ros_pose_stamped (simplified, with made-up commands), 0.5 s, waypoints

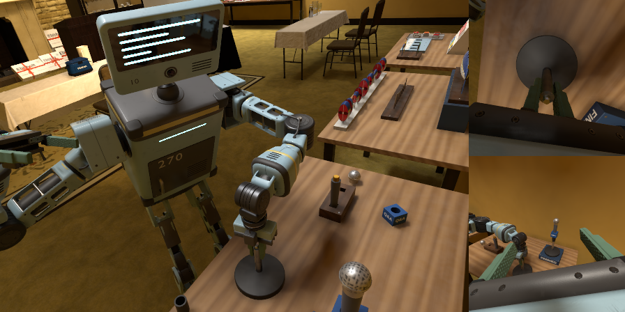R 348 -354 1329, 73 68 -7, 67 -68 30, 110. L 509 12 890, 0 0 -100, 86 50 0, 20. Base. Camera 1002 -315 1600, -73 43 -53, 56 82 -11
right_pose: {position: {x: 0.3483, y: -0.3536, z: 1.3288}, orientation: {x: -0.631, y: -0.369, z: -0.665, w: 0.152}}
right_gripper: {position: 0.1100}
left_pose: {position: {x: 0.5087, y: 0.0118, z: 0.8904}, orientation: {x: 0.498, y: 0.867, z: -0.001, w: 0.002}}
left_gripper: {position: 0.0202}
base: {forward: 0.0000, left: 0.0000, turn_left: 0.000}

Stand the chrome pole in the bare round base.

right_pose: {position: {x: 0.3484, y: -0.3537, z: 1.3288}, orientation: {x: -0.631, y: -0.369, z: -0.665, w: 0.152}}
left_pose: {position: {x: 0.5088, y: 0.0119, z: 0.8884}, orientation: {x: 0.505, y: 0.863, z: -0.003, w: -0.002}}
left_gripper: {position: 0.0342}
base: {forward: -0.0002, left: 0.0000, turn_left: 0.000}
